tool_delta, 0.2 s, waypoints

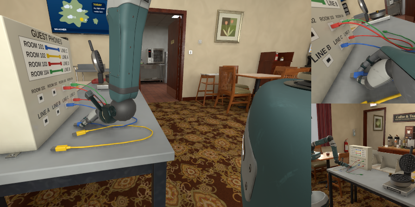R -279 229 513, -85 53 -1, -1 0 100, 0, tips 12 39 123, 20 60 125, 6 44 69. Base. Camera 1023, 0 28 96, 100 0 0

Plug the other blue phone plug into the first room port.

R521497483t506520492i500476490m500500498 B500500500
